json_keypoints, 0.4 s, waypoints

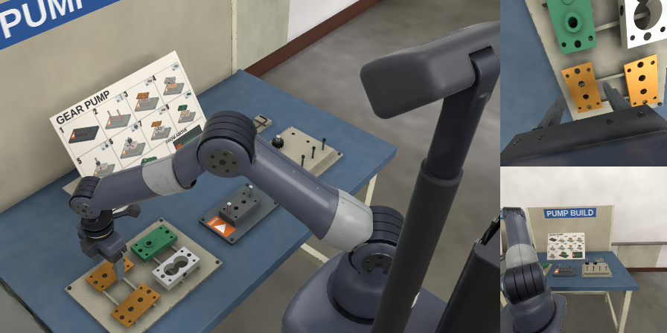R 542 331 47, 0 0 -100, -100 -6 0, 73. Base. Camera -222 700 1081, 49 -55 -67, -74 -68 2
{"arm": {"points": [541.7, 331.7, 167.2, 587.9, 333.9, 47.1, 495.3, 328.7, 47.2]}, "base": [0.0, 0.0, 0.000]}

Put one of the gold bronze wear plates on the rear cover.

{"arm": {"points": [541.7, 331.7, 151.2, 587.9, 334.0, 31.1, 495.3, 328.7, 31.2]}, "base": [0.2, 0.6, 0.000]}
